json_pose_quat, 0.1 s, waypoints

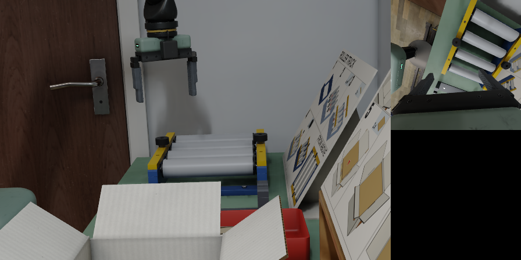R 406 289 206, 0 0 -100, 88 47 0, 110. Camera 575 -984 400, -9 97 -21, 100 7 -6
{"arm": {"position": [0.406, 0.289, 0.206], "rotation": [0.000, 0.516, 0.856, 0.001], "gripper": 0.110}}

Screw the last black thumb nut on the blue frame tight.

{"done": true}
